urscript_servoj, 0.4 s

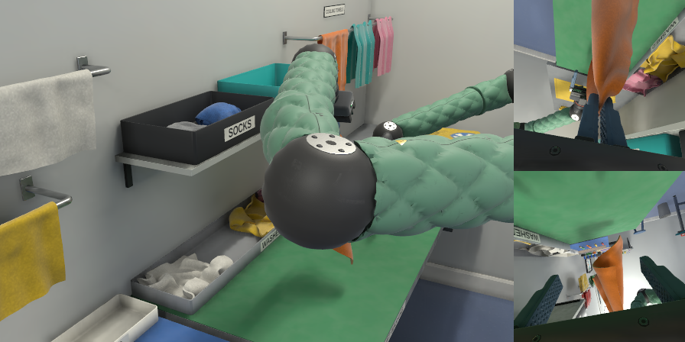R joints 71 70 -90 123 141 -35 -77, 599 -173 153, 1 92 -39, -100 1 1, 100. L joints 101 58 -89 128 112 -58 -17, 600 94 362, 4 -62 -78, 100 9 -2, 5. Torso joints 652. Base. Camera 206 1148 684, 46 -82 -34, -88 -48 -1
servoj([1.2416, 1.2233, -1.5772, 2.1431, 2.4539, -0.6180, -1.3447]) # right
rq_move(24) # right
servoj([1.7551, 1.0105, -1.5448, 2.2346, 1.9575, -1.0048, -0.2940]) # left
rq_move(243) # left
set_torso([0.652])
set_base([0.000, 0.000, 0.0000])

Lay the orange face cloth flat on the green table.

servoj([1.2315, 1.2201, -1.5744, 2.1406, 2.4815, -0.6118, -1.3855]) # right
servoj([1.7240, 1.0156, -1.5201, 2.2240, 2.0035, -1.0055, -0.4230]) # left
rq_move(245) # left
